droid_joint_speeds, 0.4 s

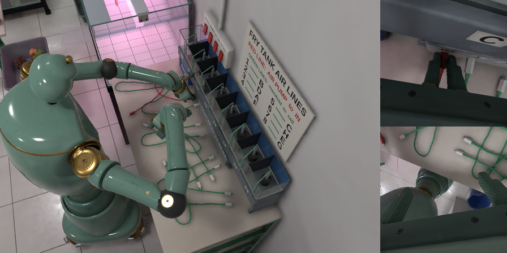R joints 114 69 -88 127 152 -109 81, 356 -243 255, -8 25 -96, 24 -93 -27, 110. L joints 75 -1 -73 55 62 -75 62, 663 -35 49, 51 -15 -85, -28 -96 0, 12. Torso joints 317. Base. Camera 47 -800 1351, 33 41 -85, 80 -60 2

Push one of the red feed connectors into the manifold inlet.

[-0.16, -0.12, -0.02, -0.03, -0.73, 0.34, 0.31, 0.25, 0.00, 0.07, 0.02, 0.19, 0.03, -0.13, 0.11, 0.76, 0.000, 0.000, 0.000, 0.000]
